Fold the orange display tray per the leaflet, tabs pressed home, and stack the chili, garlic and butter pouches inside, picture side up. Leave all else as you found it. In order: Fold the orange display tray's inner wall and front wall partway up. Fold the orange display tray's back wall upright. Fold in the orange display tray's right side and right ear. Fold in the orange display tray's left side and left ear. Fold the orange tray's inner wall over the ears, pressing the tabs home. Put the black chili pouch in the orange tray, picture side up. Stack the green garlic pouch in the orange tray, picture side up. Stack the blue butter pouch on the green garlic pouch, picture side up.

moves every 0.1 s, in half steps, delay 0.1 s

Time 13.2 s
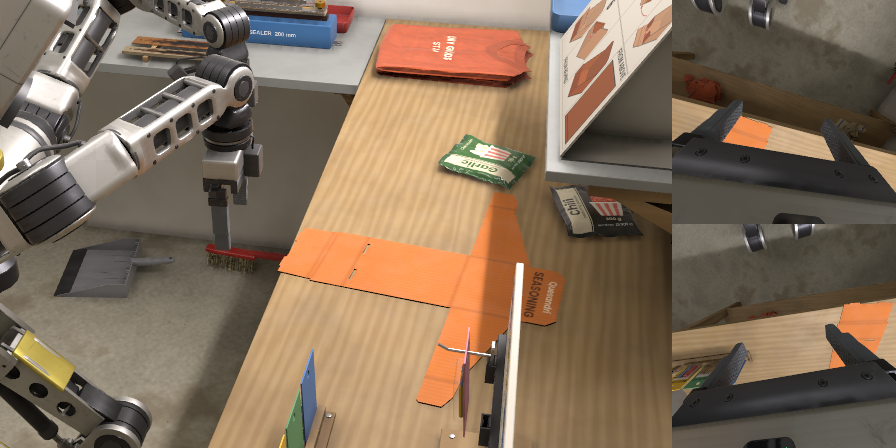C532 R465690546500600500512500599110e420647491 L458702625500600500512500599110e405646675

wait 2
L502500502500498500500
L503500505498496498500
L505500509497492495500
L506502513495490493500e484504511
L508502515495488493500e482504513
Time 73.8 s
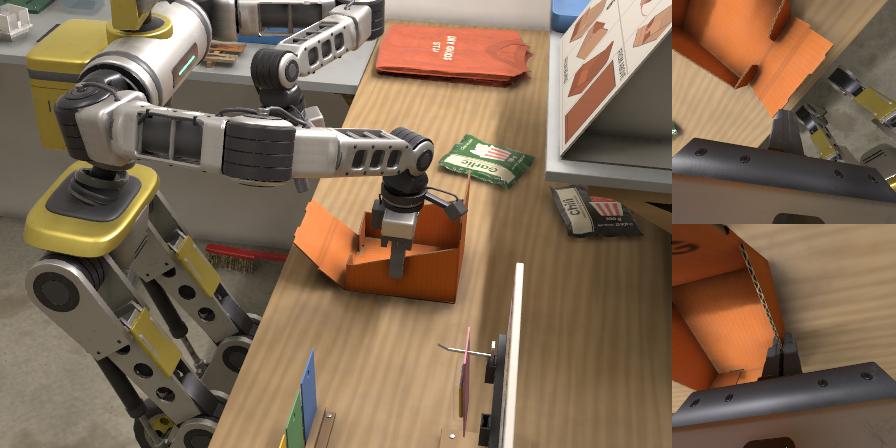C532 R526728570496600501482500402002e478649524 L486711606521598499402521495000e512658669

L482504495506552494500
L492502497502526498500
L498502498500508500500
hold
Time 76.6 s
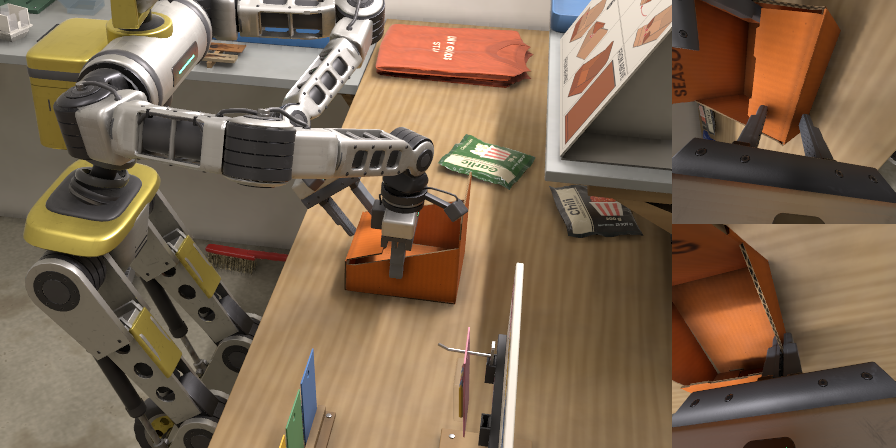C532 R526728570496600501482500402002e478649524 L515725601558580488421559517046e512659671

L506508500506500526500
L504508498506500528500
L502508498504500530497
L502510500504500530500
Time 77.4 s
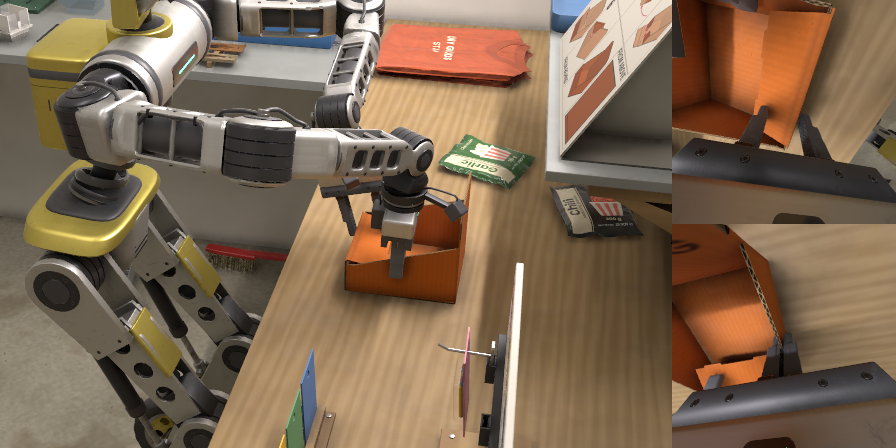C532 R526728570496600501482500402002e478649524 L516728601521598495404521521043e512661674

L500518500506500528497
L500524500506500526500
L500528500504500520492
L496526500503500512500
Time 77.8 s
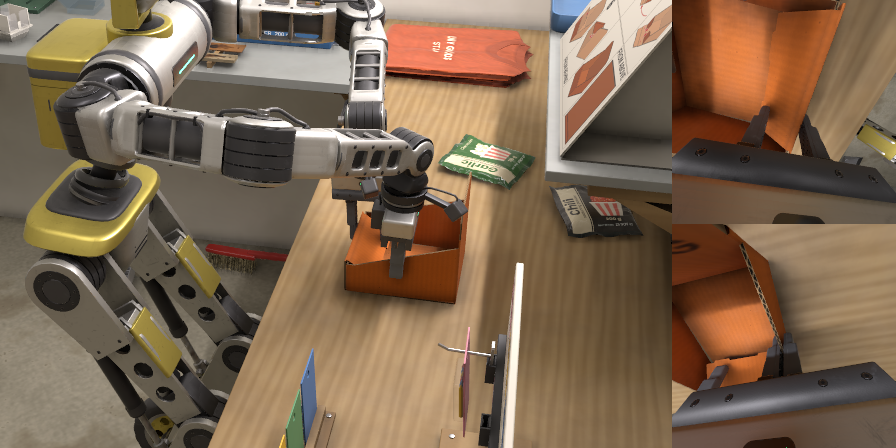C532 R526728570496600501482500402002e478649524 L515732601502600499402502521033e512665673

L496524502502500504497
hold
hold
hold
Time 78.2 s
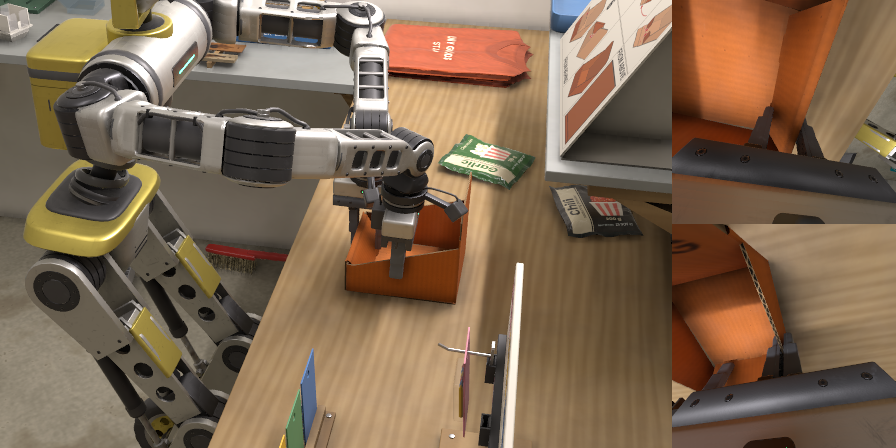C532 R526728570496600501482500402002e478649524 L515735601500600500402500521031e512666672

L496504500500498500490
L494504500500500500490
L492504503500500502490
L490504503500500502490
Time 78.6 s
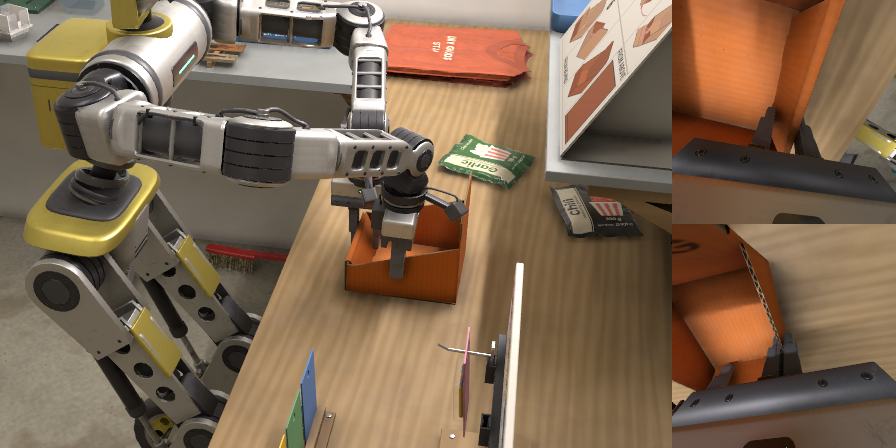C532 R526728570497600500482500402002e478649524 L514735602501600500402501521023e512666673

L490504503500500504490
L488504503500500504490
L490504503500500504492
L494506500500500504494
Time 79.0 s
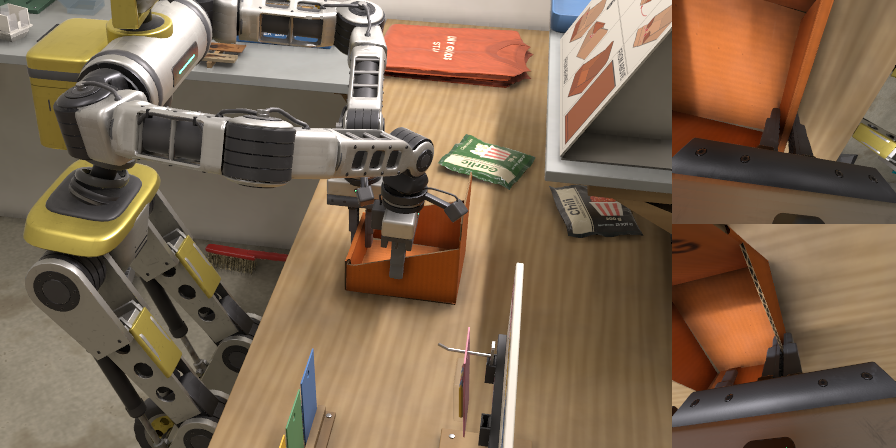C532 R526728570497600500482500402002e478649524 L513735602501600500402501521009e512666673

L498506500500500502495
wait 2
L498504500500500502508
L498506500
L498510500
L498514500
L498520500
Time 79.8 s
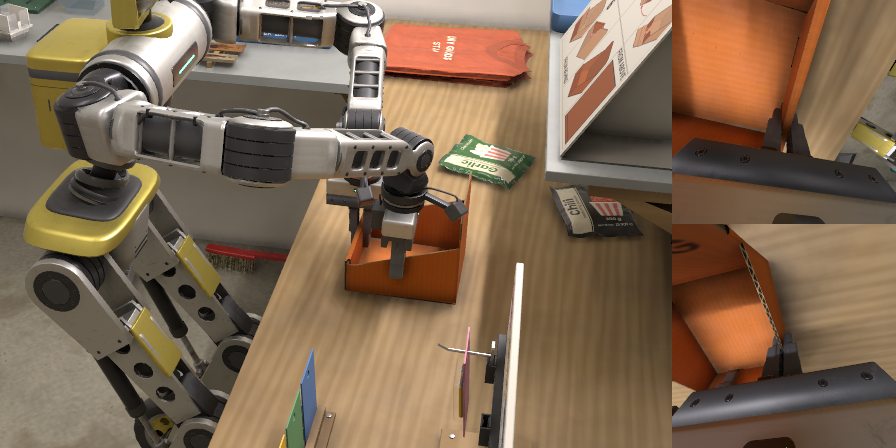C532 R526728570497600500482500402002e478649524 L512735602500600500402500521008e512666673

L498524500
L498522500500500500508
hold
hold
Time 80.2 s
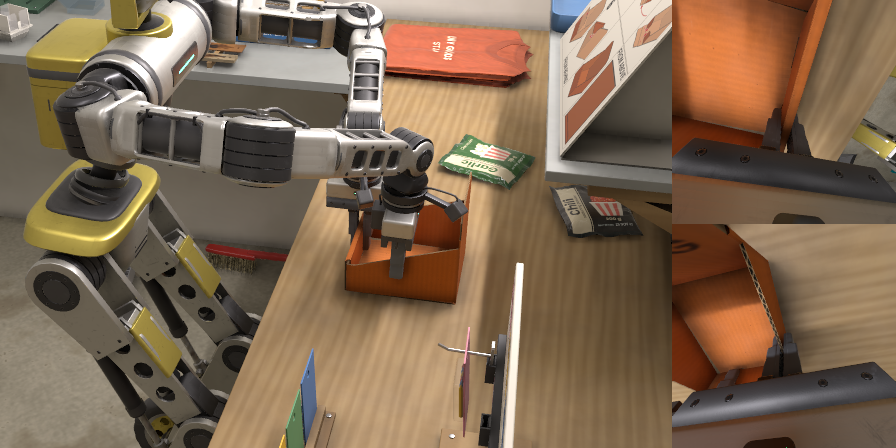C532 R526728570497600500482500402002e478649524 L512737602501600500402501522010e512667673

hold
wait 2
L500508502502500502513
L500500502
L500472500
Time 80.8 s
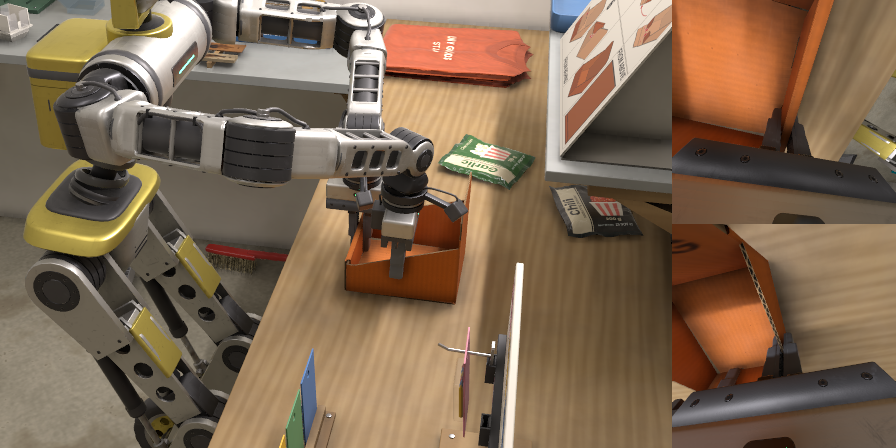C532 R526728570497600500482500402002e478649524 L512737602500600500402499521023e512668673

L502442498
L502430500
L502436500
L502460500
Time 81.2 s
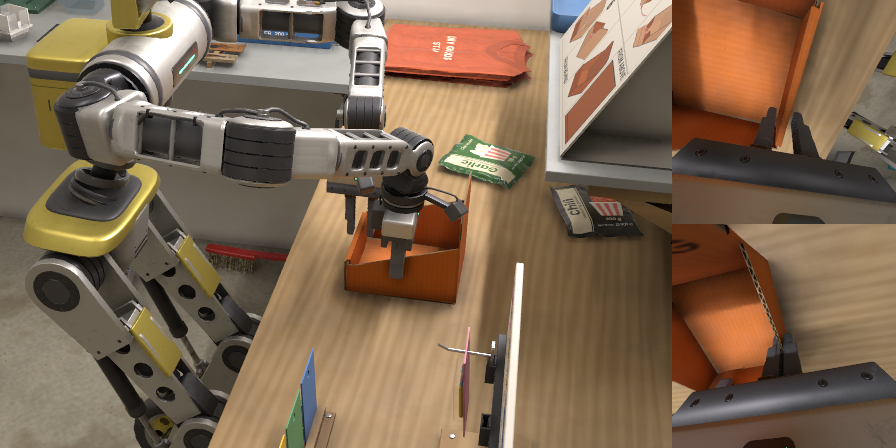C532 R526728570497600500482500402002e478649524 L512725602500600500402500521023e512661674

L500488500
hold
L500502500500500500478
hold
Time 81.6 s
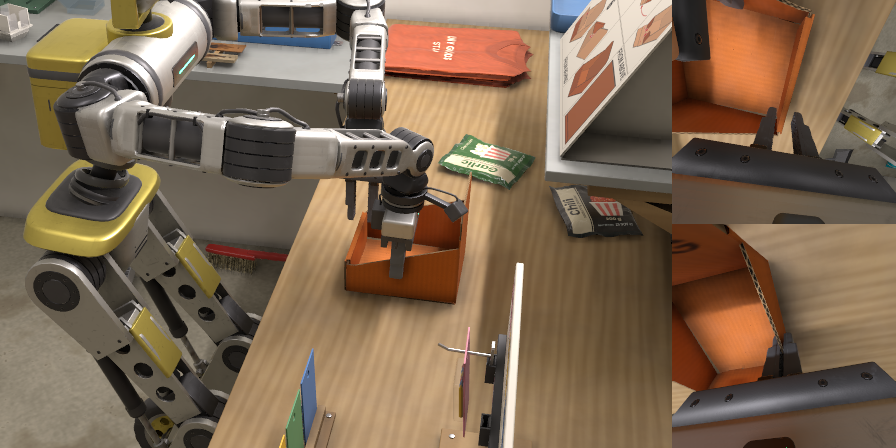C532 R526728570497600500482500402002e478649524 L512722602500600500402500521023e512660674

hold
hold
hold
L500510500
L500518500
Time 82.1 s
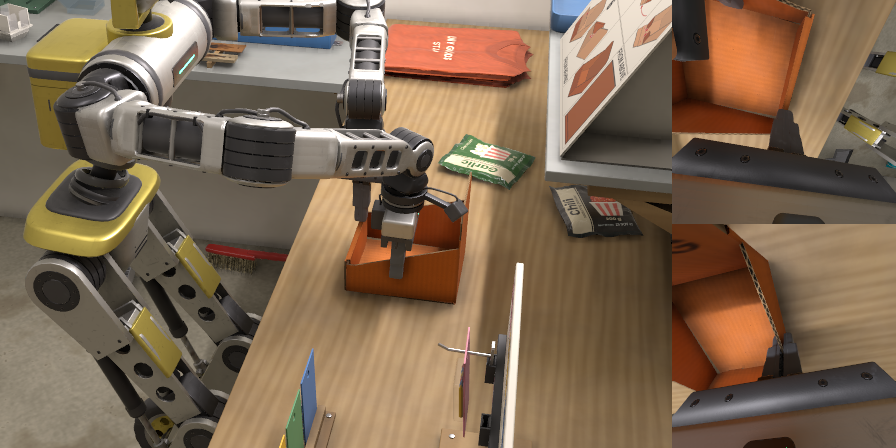C532 R526728570497600500482500402002e478649524 L512722602500600500402500521000e512660674

L502522498
L502522498
L500528500
L500534500
